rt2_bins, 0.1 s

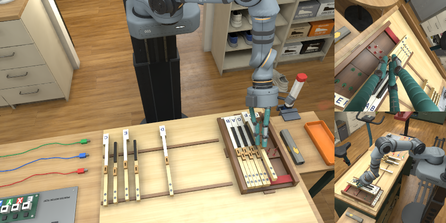R 599 329 115, 59 -4 -81, 81 2 59, 15. Camera 1039 -20 893, -64 3 -77, 13 99 -7

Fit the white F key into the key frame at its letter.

0 128 128 126 128 128 128 232
